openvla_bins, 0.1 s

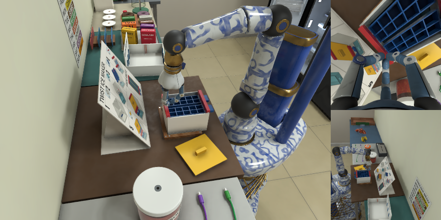R 15 -33 894, -6 70 71, 53 62 -57, 4, tips 0 -12 145, 8 4 144, -8 4 144. Base. Camera 731, -1 -73 -69

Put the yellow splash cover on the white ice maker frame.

140 137 118 124 146 143 63 128 128 128 128 128 128 128 128 128 128 128 128
